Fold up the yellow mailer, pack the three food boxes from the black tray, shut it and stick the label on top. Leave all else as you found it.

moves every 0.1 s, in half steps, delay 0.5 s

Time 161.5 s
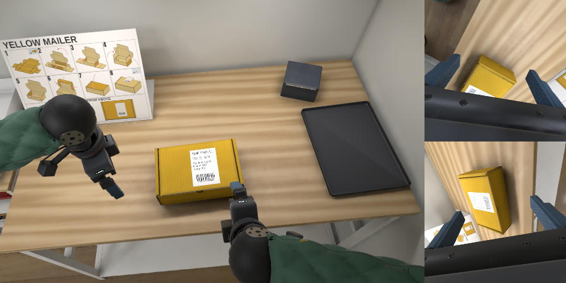C558 R506663304492579561510562422110e614568221 L433655324500600500455500589110e319606268

hold
hold
hold
hold
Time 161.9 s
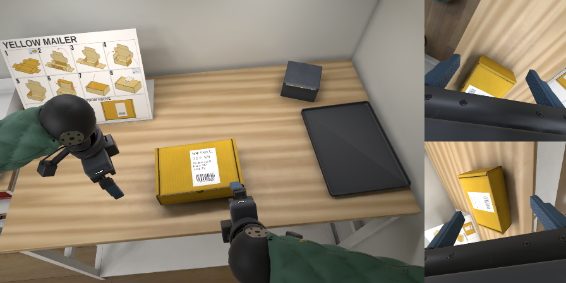C558 R506663304492579561510562422110e614568221 L433655324500600500455500589110e319606268

hold
hold
hold
hold
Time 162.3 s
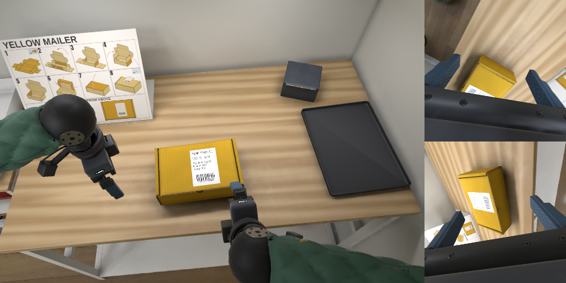C558 R506663304492579561510562422110e614568221 L433655324500600500455500589110e319606268

done
